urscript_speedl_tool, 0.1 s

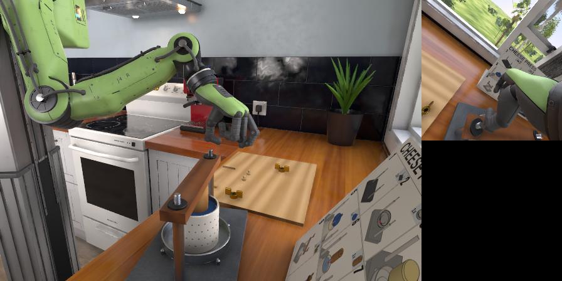R 42 173 512, -1 100 -6, 87 -2 -49, 25, tips 16 19 106, 16 75 107, 6 44 74, -10 40 66. Base. Camera 373, 0 29 96, 100 -1 0

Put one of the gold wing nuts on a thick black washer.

speedl(in_tool([0.004, 0.002, 0.000, 0.00, 0.00, 0.00]), a=5)
rq_move(187)
set_thumb([0.000, 0.000, 0.000])
set_index([0.000, 0.000, 0.000])
set_middle([0.000, 0.000, 0.000])
set_ring([0.000, 0.000, 0.000])
set_base([0.036, 0.000, 0.31])
